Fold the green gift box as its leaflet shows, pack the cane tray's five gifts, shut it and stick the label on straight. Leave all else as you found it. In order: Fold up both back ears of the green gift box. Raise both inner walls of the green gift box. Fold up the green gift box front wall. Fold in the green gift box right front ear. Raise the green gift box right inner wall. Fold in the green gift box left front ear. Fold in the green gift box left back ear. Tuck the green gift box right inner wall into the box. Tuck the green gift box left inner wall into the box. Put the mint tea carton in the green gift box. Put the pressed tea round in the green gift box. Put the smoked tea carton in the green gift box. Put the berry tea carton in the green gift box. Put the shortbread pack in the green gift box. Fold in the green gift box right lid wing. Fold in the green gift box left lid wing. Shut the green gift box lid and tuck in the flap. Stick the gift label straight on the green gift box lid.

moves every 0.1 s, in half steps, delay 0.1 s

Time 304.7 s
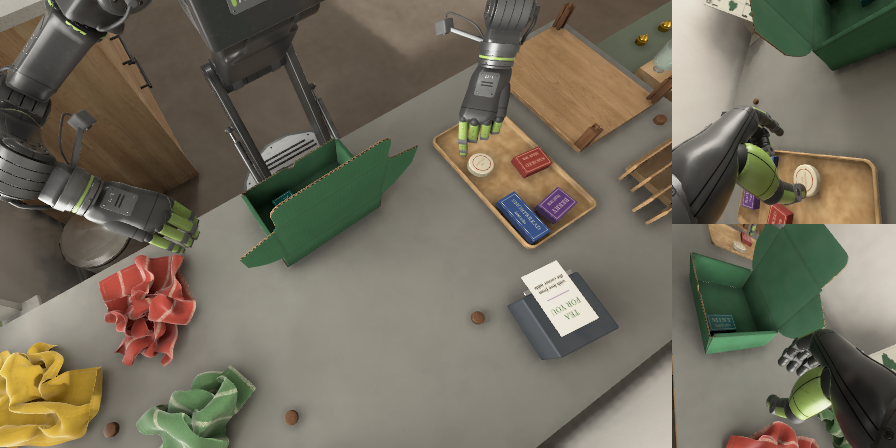C566 R421641314508600498598491481041t515519624i521575625m504575625r487576622l473578609e346621368 L560655365515599493540500591049t515497624i515410625m506457574r490460566l478461560e574617463

L533504497
L504498500498498499500
hold
L499498502
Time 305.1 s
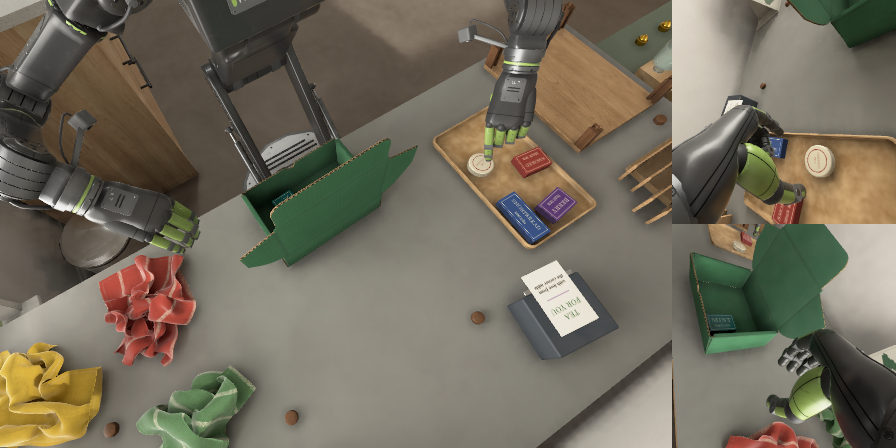C566 R422641314508600498598491481041t515519624i521575625m504575625r487576622l473578609e346621368 L569657363516598493537500593049t515497624i515410625m506457574r490460566l478461560e574617463

L502518501t500499500i500501500
L503552499
L502574497
L501576498
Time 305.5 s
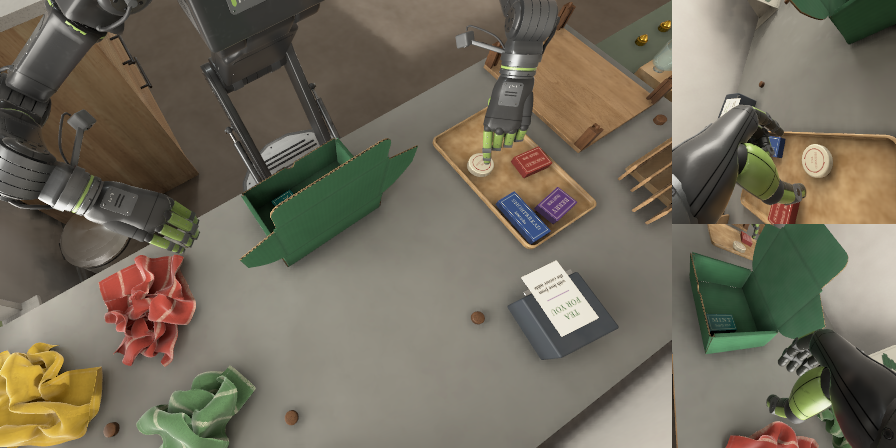C566 R421641314508600498598491481041t515519624i521575625m504575625r487576622l473578609e346621368 L569662363516598493537500593048t515497624i515410625m506457574r490460566l478461560e574619463

L500566500
L501550503
L501530503
L499514502
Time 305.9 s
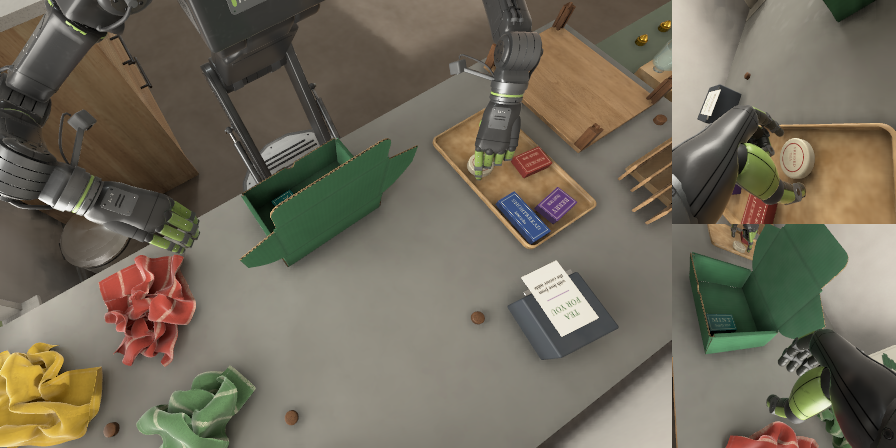C566 R421641314508600498598491481041t515519624i521575625m504575625r487576622l473578609e346621368 L570676363516598493537500593048t515496624i515410625m506457574r490460566l478461560e571624463

hold
hold
Lt500494500i500506500
hold
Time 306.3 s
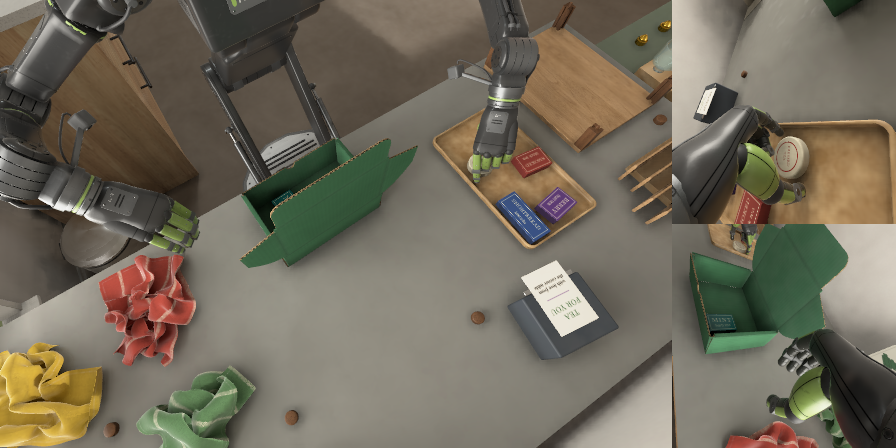C566 R421641314508600498598491481041t515519624i521575625m504575625r487576622l473578609e346621368 L570678363516598493537500593047t515496624i515411625m506457574r490460566l478461560e570625463

Lt500494500i500506500
Lt500495500i500506500
Lt500495500i500505500
Li500505500
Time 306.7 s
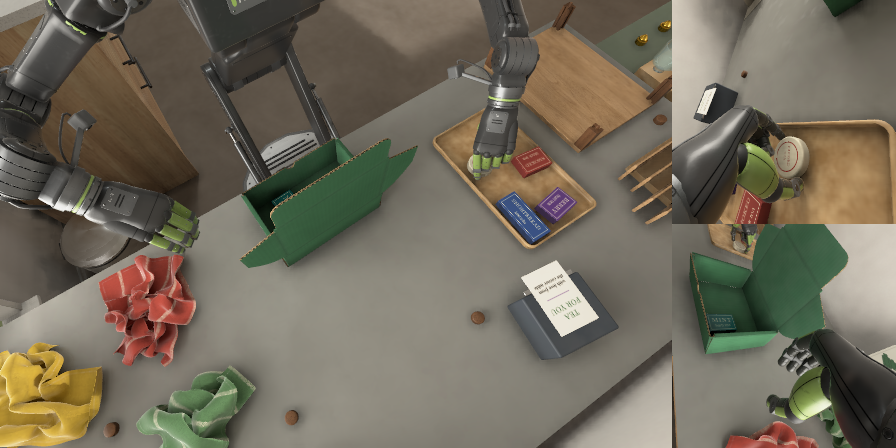C566 R421641314508600498598491481041t515519624i521575625m504575625r487576622l473578609e346621368 L570678363516598493537500593036t515489624i515419625m506457574r490460566l478461560e570625463

Lt500496500i500505500
Lt501499500i501502500
Lt501493500i501507500m500500499r500500499l501500499
Lt501488499i501512499m500500497r500500497l501500497
Lt501486498i501514498
Lt501484498i502515498m500500497r500500497l501500497
Li502515497m500500497r500500497l501500497
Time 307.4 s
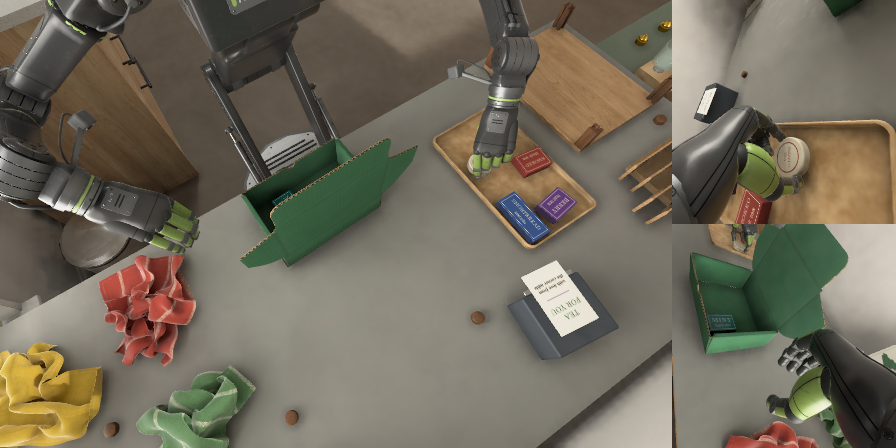C566 R421641314508600498598491481041t515519624i521575625m504575625r487576622l473578609e346621368 L570678363516598493537500593031t515486624i515422625m506457572r490460564l479461557e570625463

Lm500500497
Lm500500497r500500497l500500498
Lm500500497r500500497l500500498
hold
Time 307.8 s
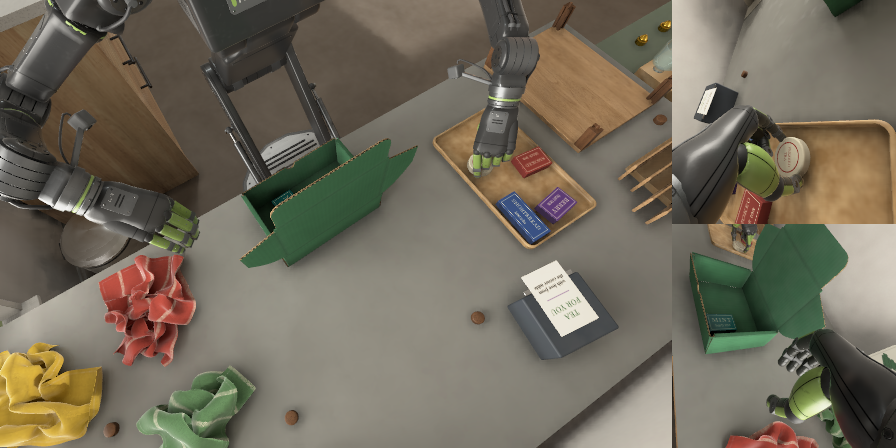C566 R421641314508600498598491481041t515519624i521575625m504575625r487576622l473578609e346621368 L570678363516598493537500593031t515486624i516423625m506457568r490460560l479461554e570625463

L496476502i501515498m500500497r500499498l500499498
L492436502
L471418505500506500500
L439432511502514501500m500499498r499499499l500499499
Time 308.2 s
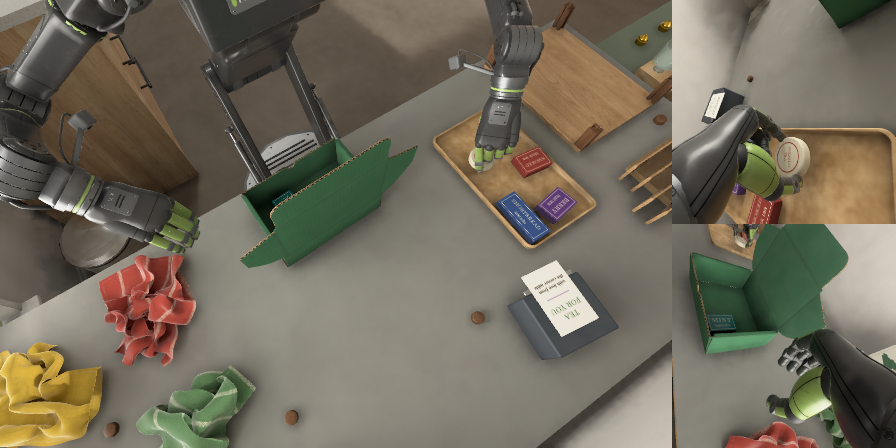C566 R422641314508600498598492481041t515519624i521575625m504575625r487576622l473578609e346621368 L567668363516598493538500592031t515486624i515423625m506457564r490459558l479460552e572621463

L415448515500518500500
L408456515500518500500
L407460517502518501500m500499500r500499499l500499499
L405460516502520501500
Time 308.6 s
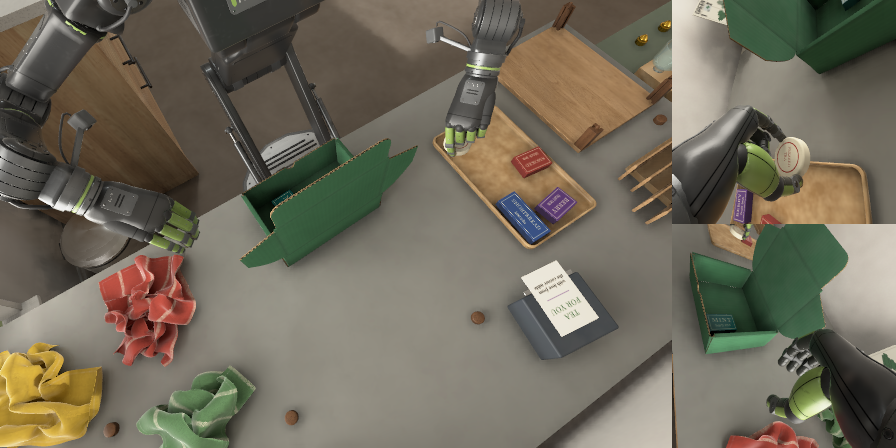C566 R421641314508600498598491481041t515519624i521575625m504575625r487576622l473578609e346621368 L550659366516598491549500587032t515486624i515423625m506456563r490459557l478459551e573620464

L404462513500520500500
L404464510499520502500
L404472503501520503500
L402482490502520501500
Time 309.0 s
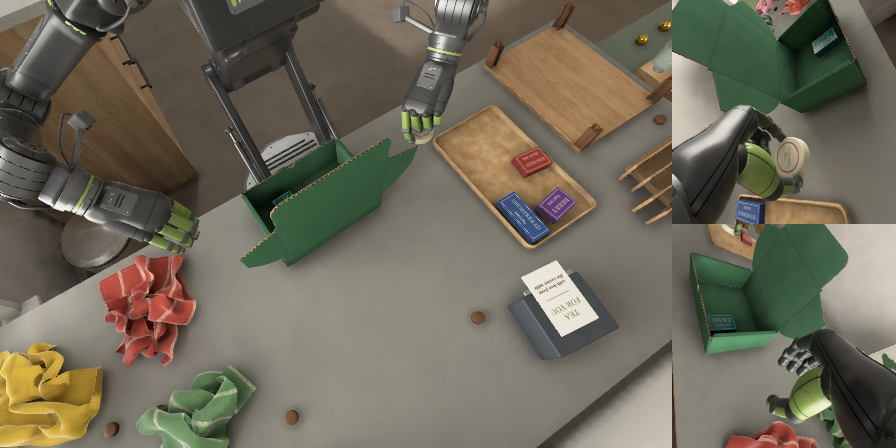C566 R421641314508600498598491481041t515519624i521575625m504575625r487576622l473578609e346621368 L530651369514598489561500579032t515486624i515423625m506455563r490458556l478458551e572622458

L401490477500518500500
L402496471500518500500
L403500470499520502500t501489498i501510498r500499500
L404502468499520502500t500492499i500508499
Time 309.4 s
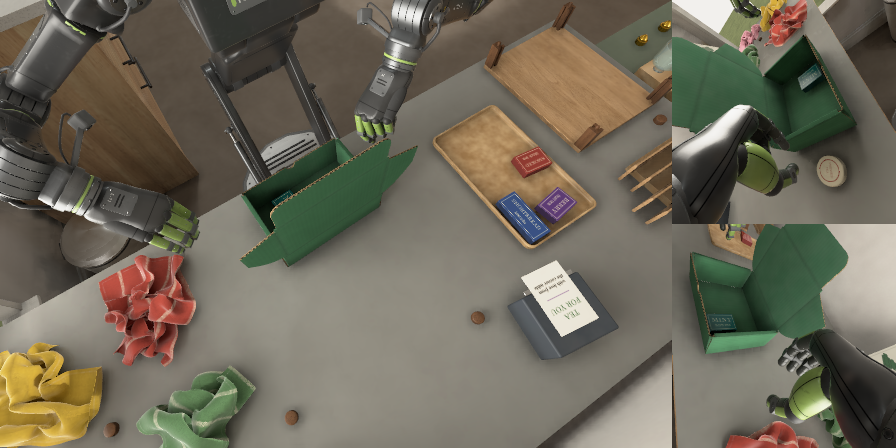C566 R421641314508600498598491481041t515519624i521575625m504575625r487576622l473578609e346621368 L505650363512598487573500568008t516470622i517438623m506455563r490458556l478458551e565631436

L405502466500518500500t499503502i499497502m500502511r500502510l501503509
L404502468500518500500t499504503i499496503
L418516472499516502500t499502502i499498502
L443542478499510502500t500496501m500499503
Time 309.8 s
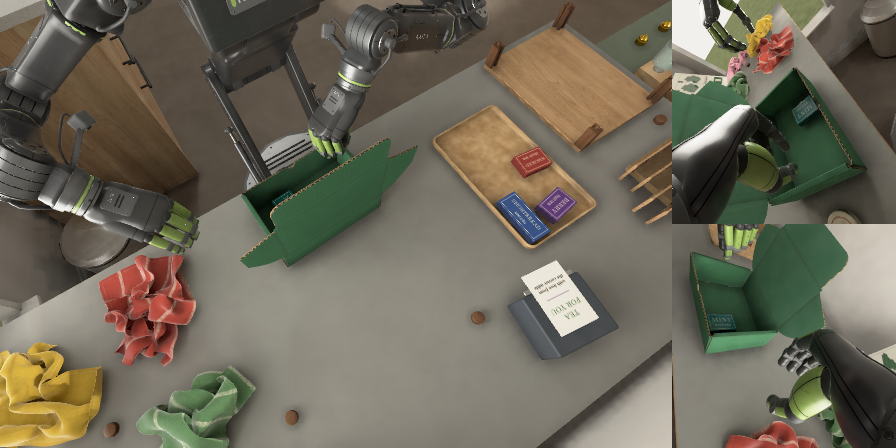C566 R421641314508600498598491481041t515519624i521575625m504575625r487576622l473578609e346621368 L487651357511598486581499559009t515471624i516437625m506457573r490460565l479461559e556634422

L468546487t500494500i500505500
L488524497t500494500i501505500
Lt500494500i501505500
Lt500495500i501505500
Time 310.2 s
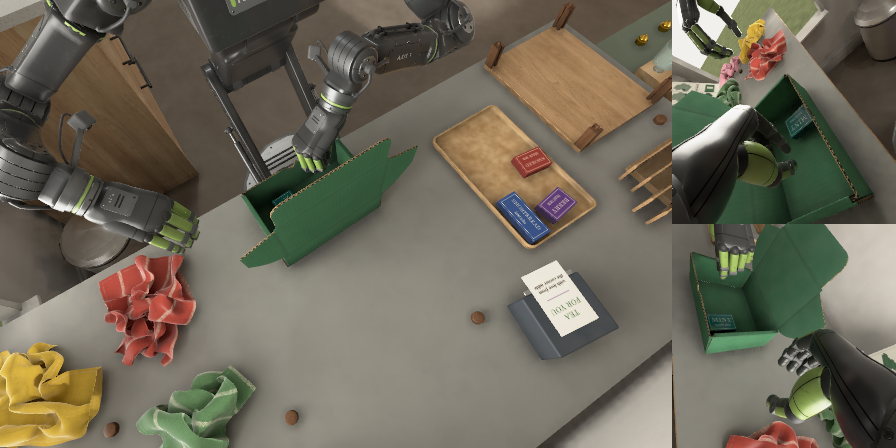C566 R421641314508600498598491481041t515519624i521575625m504575625r487576622l473578609e346621368 L481658354510598486582500557000t515465625i516442626m506456574r490460566l479461560e550638419

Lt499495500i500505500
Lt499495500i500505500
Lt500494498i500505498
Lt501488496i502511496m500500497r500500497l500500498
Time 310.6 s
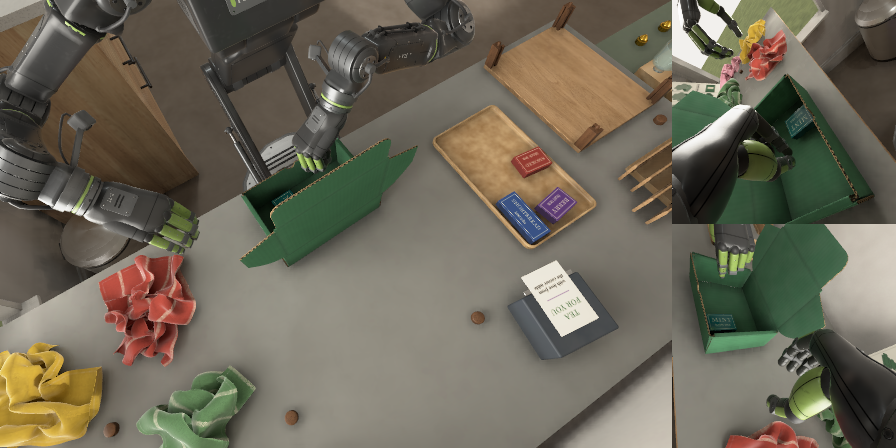C566 R421641314508600498598491481041t515519624i521575625m504575625r487576622l473578609e346621368 L481658354510598486582500557000t515460625i516447626m506456574r490460566l479461560e550638419

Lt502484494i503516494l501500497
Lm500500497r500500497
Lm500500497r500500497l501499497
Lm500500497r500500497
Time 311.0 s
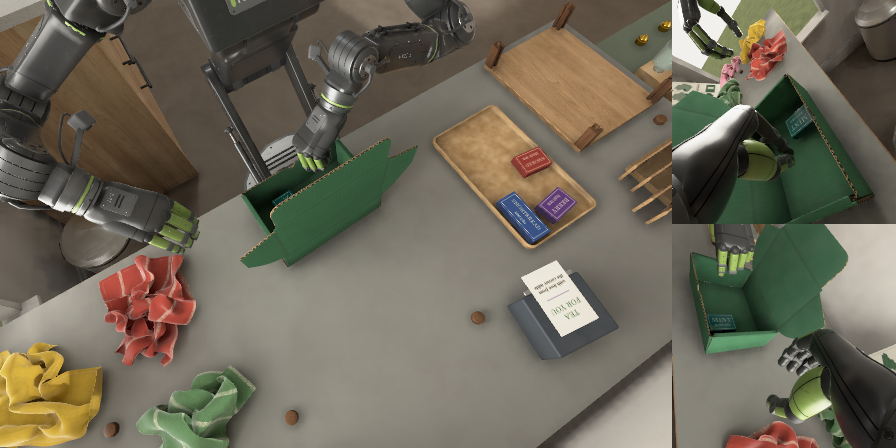C566 R421641314508600498598491481041t515519624i521575625m504575625r487576622l473578609e346621368 L481658354510598486582500557000t515458624i518449626m506456571r490460563l479461557e550638419

L505496503500496500500i501514494l500500498
L529484514500476500500t501498498i499503498m500501500r500500501l501500500
L555474525500454500500t500521502i498479502m500500503l500500502
L573478534500446500500t501534501i498463500m500500505r500501503l500500503
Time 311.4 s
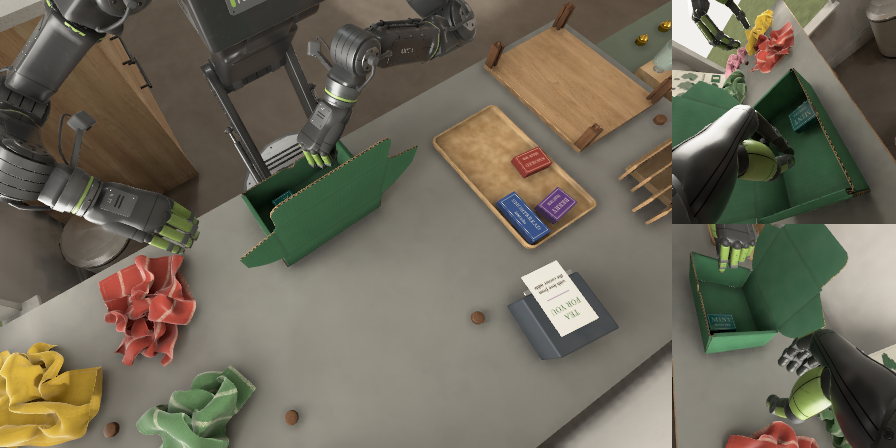C566 R421641313508600498598491481041t515519624i521575625m504575625r487576622l473578609e346621368 L485656356512598487575500566000t515459624i518448626m506457569r490460561l479460555e551638421

L580488534500444500500t500536500i498465500m500500505r500500502l500500503
L586498533500442500500i498479498r500500502l500500502
L585506530501442498500r500500502l500500502
L574516525501442498500r500500502
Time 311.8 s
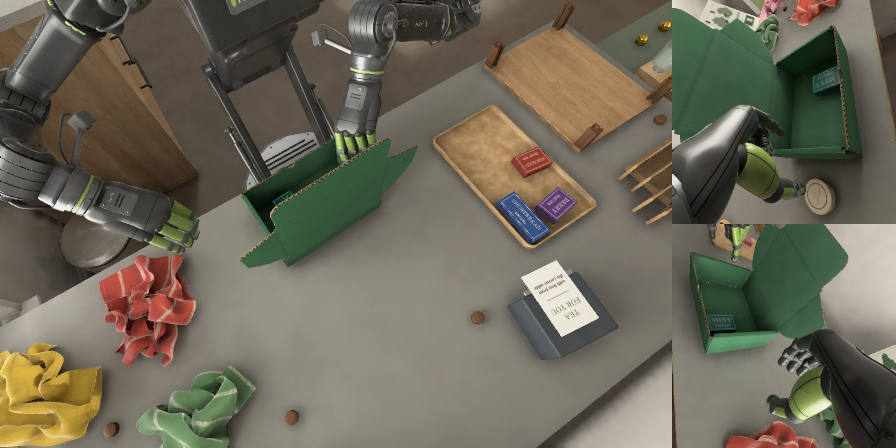C566 R421641314508600498598491481041t515519624i521575625m504575625r487576622l473578609e346621368 L505655363516599494536500593047t515496624i515411626m506457574r490460564l479461559e557639436

L558528520501442498500t500501500
L537544512499444497500
L518552505499448497500
L506536502501468498500
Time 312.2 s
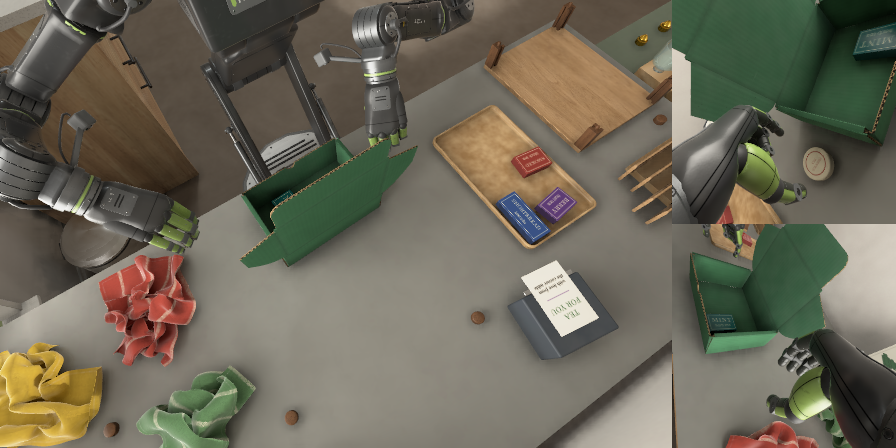C566 R421641314508600498598491481041t515519624i521575625m504575625r487576622l473578609e346621368 L514662366517599500500500600049t515497624i515410625m506457575r490460566l479461559e555642442

hold
hold
hold
L502538504t500497500i500503500
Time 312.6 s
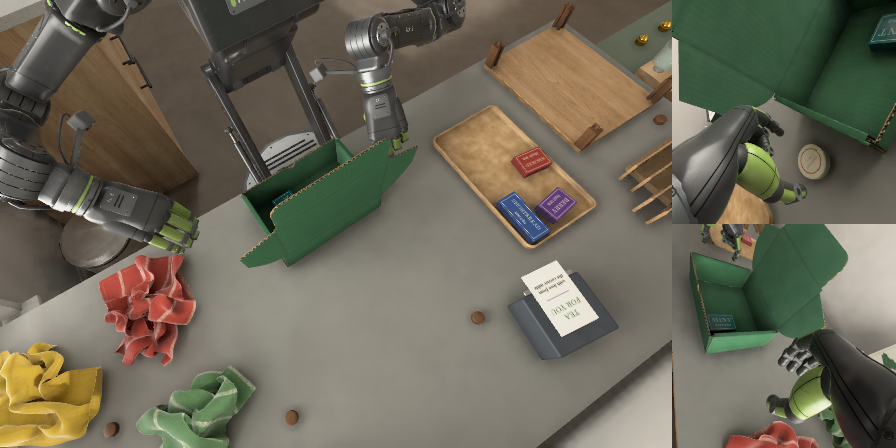C566 R421641314508600498598491481041t515519624i521575625m504575625r487576622l473578609e346621368 L514665366517598502490500600049t515497624i515410625m506457575r490460566l479461559e551645442

L504572505t500492500i500508500m500500498r500499499l500500499
L504574505t500497500i500503500m500500499r500499500l500501500
L502552504t500501500i500497500m500499500r500500501
L501528503t500504500m500500501l500500501
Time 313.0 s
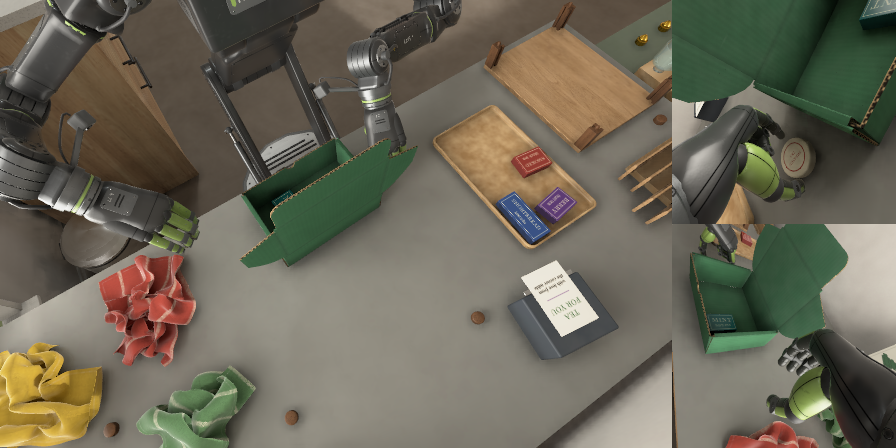C566 R421641314508600498598491481041t515519624i521575625m504575625r487576622l473578609e346621368 L514678366518598502490499600041t515492624i515415625m506457573r490459565l479461559e550647448

hold
hold
Lt500496500i500505500
hold
Lt500496500
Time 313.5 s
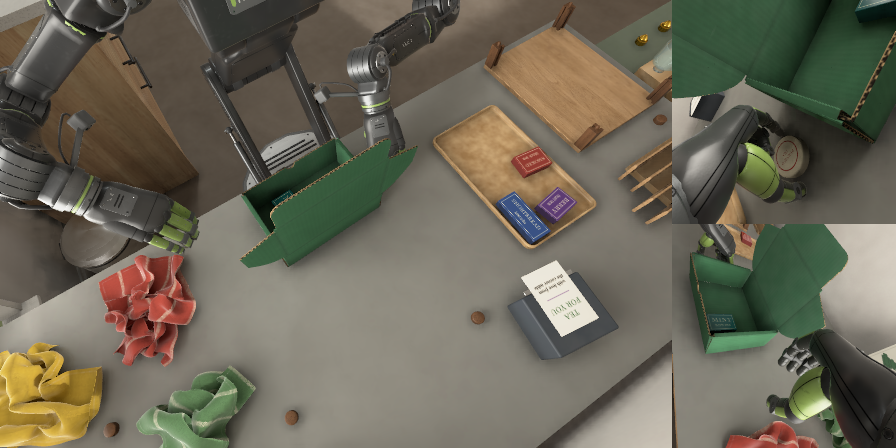C566 R421641314508600498598491481041t515519624i521575625m504575625r487576622l473578609e346621368 L514680366518598502490499600046t515495625i515412625m506457574r490460566l479461560e550647450

Lt500496500i500505500
Li500505500
Lt500496500i500505500
Lt500497500i500505500
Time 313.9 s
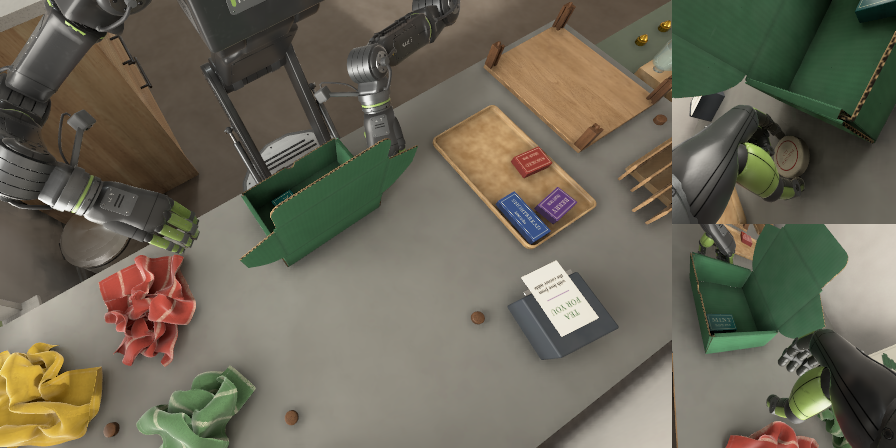C566 R421641314508600498598491481041t515519624i521575625m504575625r487576622l473578609e346621368 L514680366517598502490500600037t515490625i515419625m506457574r490460566l479461560e550647450

Lt500497500i500505500
Lt500501500i500501500
Lt500494499i501506499m500500499r500500499l500500499
Lt501487498i502512498m500500497r500500497l501500497
Lt501482498i502517497
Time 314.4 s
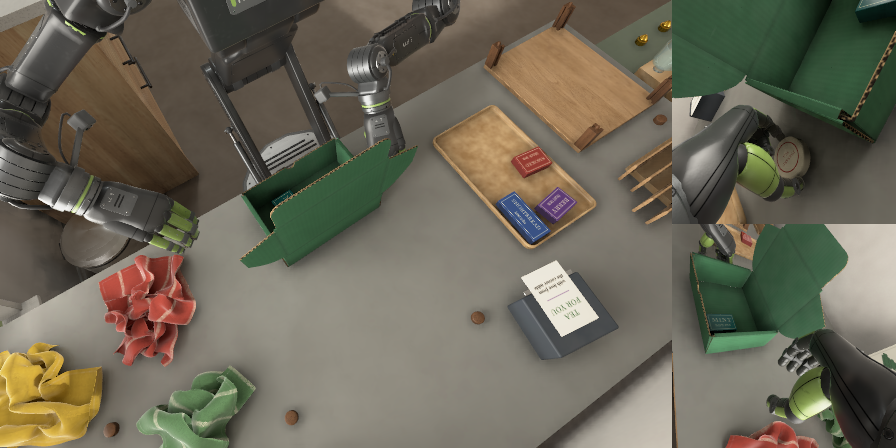C566 R421641314508600498598491481041t515519624i521575625m504575625r487576622l473578609e346621368 L514680366517598502490499600034t515488624i515422625m506457574r490460566l478461560e550647450

Lm500500497r500500497l501499497
Lt501481498i501518497m500500497r500500497l501500497
Lm500500497
L502494501m500500497r500500497l500500498
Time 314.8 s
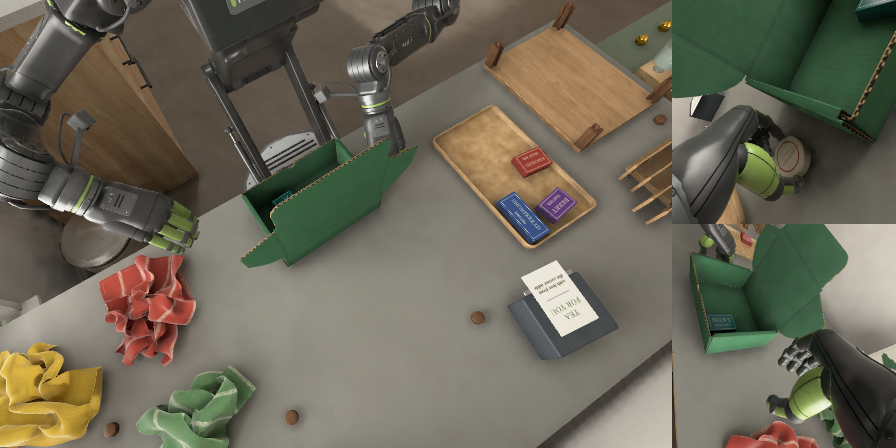C566 R421641314508600498598491481041t515519624i521575625m504575625r487576622l473578609e346621368 L514680366517598502490500600031t515486624i515423625m506457570r491460562l479460556e550647450

L500464500m500500497r500500497l500500498
L500434500500502500500
L497430501500514500500t501482497m500500497r499499497l500499498
L496442502500526500500
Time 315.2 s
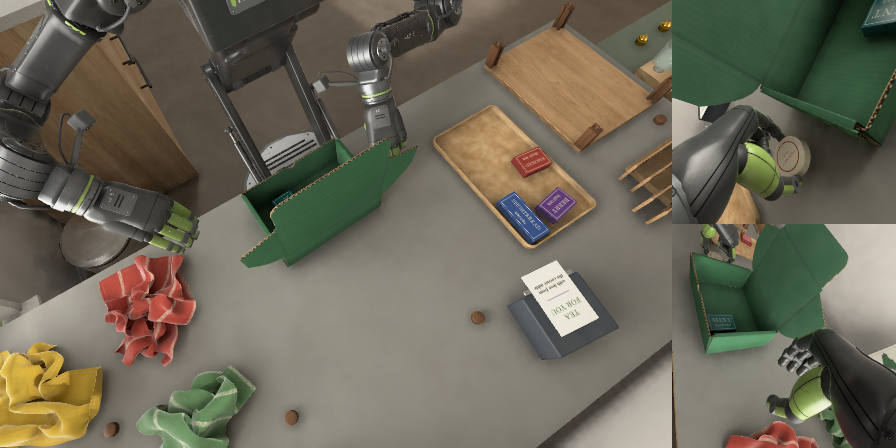C566 R421641314508600498598491481041t515519624i521575625m504575625r487576622l473578609e346621368 L514671366518598502492500600031t515486624i514423625m506457566r491460559l479460553e550647447

L496450502500532500500
L496452502499534502500m500499498r500499499l500499499
L492454502499536502500
L490458501500536500500
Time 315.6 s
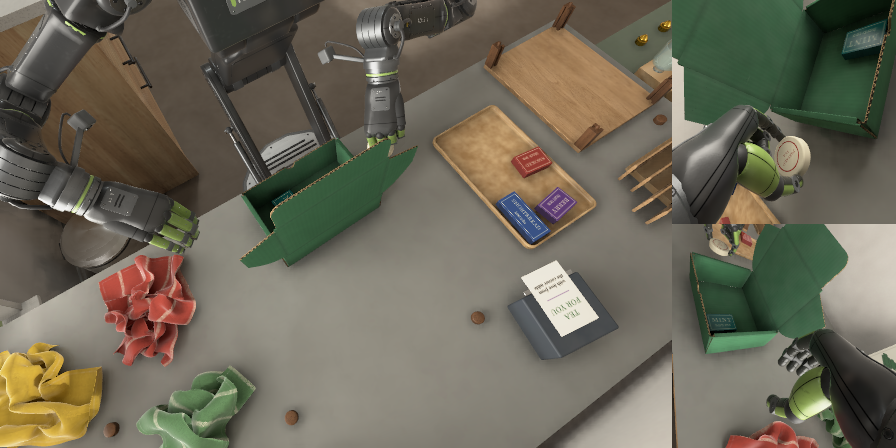C566 R421641314508600498598491481041t515519624i521575625m504575625r487576622l473578609e346621368 L513660366517598497516500599031t515486624i514423625m507456564r490459557l478459552e556641444

L483464497502536501500m500499499r500498499
L475472494502534501500
L464482486499534502500e506484468
L454490483499536502500e498490461
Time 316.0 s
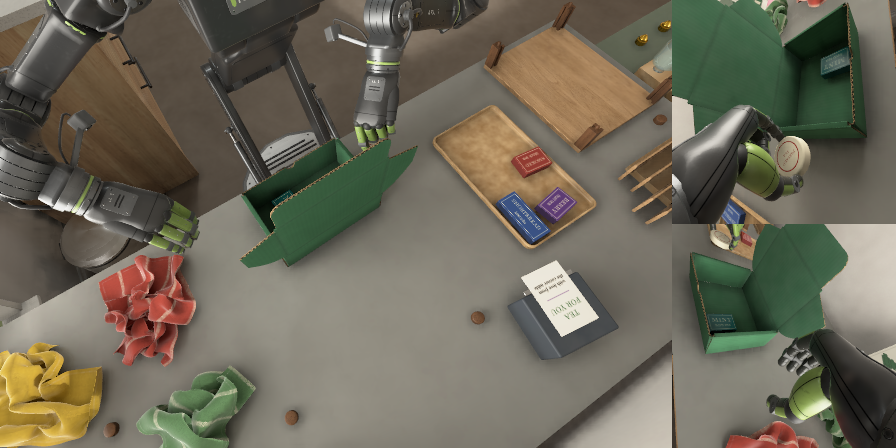C566 R421641314508600498598491481041t515519624i521575625m504575625r487576622l473578609e346621368 L508653365516598493542500591032t515486624i514423625m506455562r490457556l478459551e560637440

L446496480500536500500
L442500480500536500500
L442500480499536502500
L443500481499534502500
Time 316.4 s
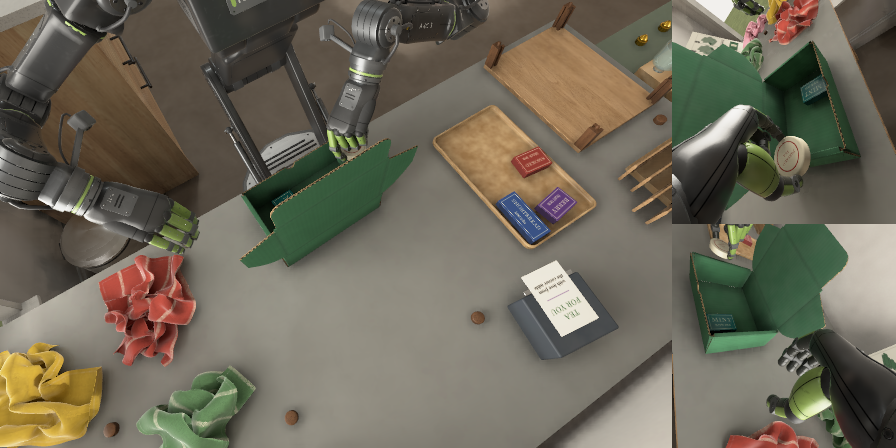C566 R421641314508600498598491481041t515519624i521575625m504575625r487576622l473578609e346621368 L496653360514598489565500576032t515486624i514423625m506455562r490457556l478459551e558636430

L445502479500534500500
L446508480500534500500t500483498i503519497
L457528482501522503500
L469542485499508502500
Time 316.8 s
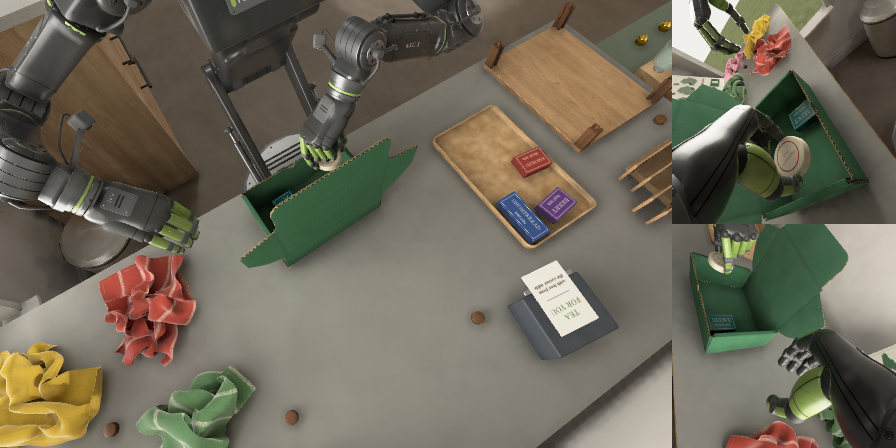C566 R421641314508600498598491481041t515519624i521575625m504575625r487576622l473578609e346621368 L484655356511598486582499558032t515486624i515423625m506455562r490457556l478459551e554635421

L484532495
L494510501
hold
Lt501481497i501517497
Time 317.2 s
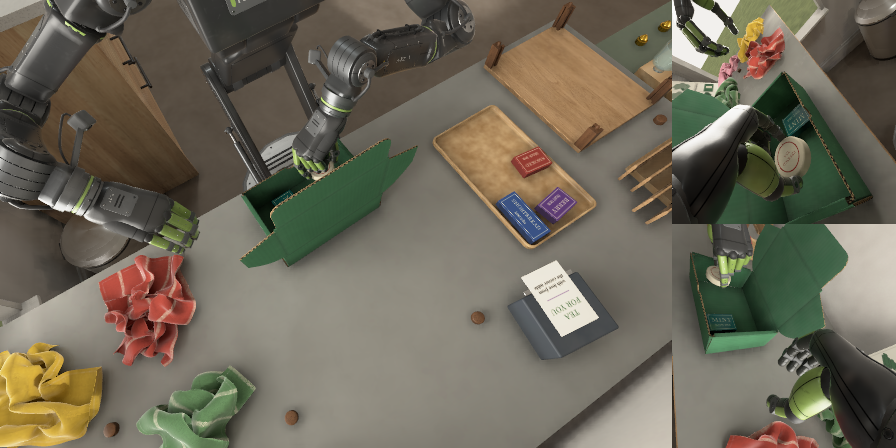C566 R421641314508600498598491481041t515519624i521575625m504575625r487576622l473578609e346621368 L481661354510598485582500557032t515487625i516424625m506455562r490457556l478459551e550638420

L502502501
L502528501
L501558503
L502568504
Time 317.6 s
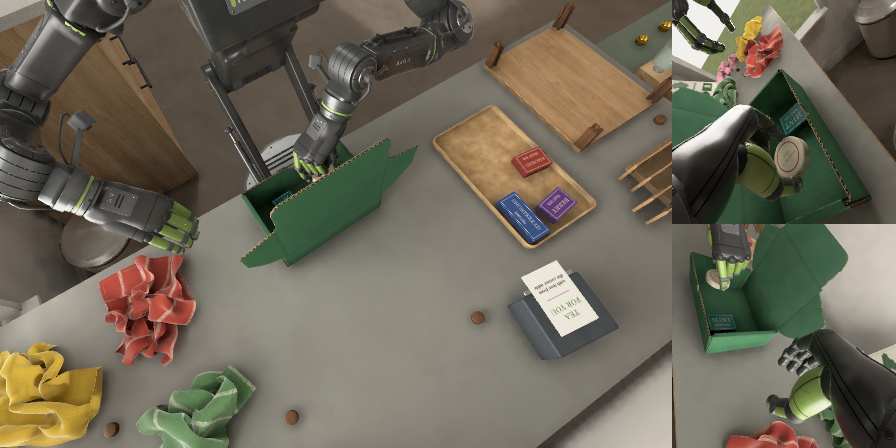C566 R421641314508600498598491481041t515519624i521575625m504575625r487576622l473578609e346621368 L481665354510598485582500557032t515486625i515423625m506455562r490457556l478459551e550639421

L502564504
L501550503500500500500
L501536503
L502518501
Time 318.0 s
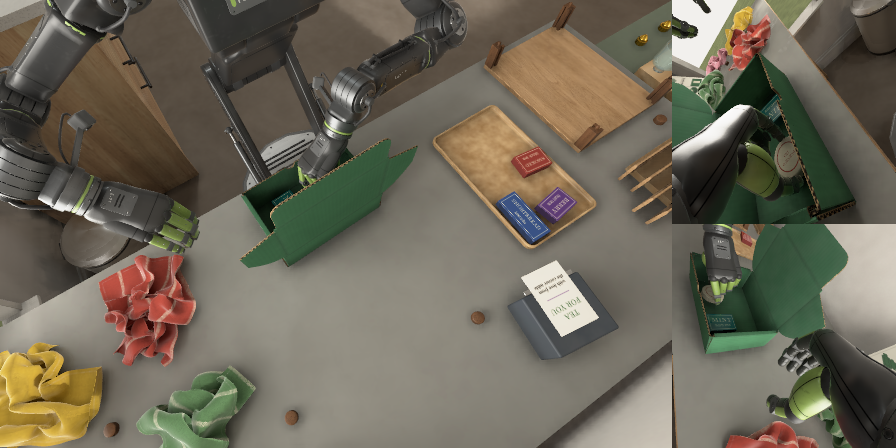C566 R421641314508600498598491481041t515519624i521575625m504575625r487576622l473578609e346621368 L481678354510598486582500557032t515486625i515423625m506455562r490457556l478459551e549643426

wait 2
Lt501486498i502514498
Lt500495500i500505500
Lt500501500i500499500
Lt500503500i500497500
Lt500505500i500495500
Lt500508500i500490500m500501505r500502504l500501501
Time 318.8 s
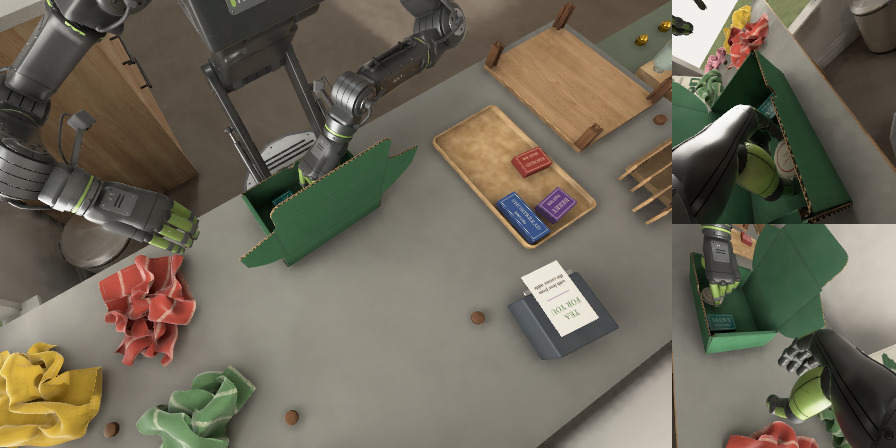C566 R421641314508600498598491481041t515519624i521575625m504575625r487576622l473578609e346621368 L481679354510598486582500557035t514488625i515421626m506455562r490457556l478459551e548643427

Lt500505500i500492500m500502507r500501504l500502505
L499498502t501502500i501496500m500501508r500502507l500501504
Lt501499500m500500506l500501503
Lm500500505r500500503l500500502
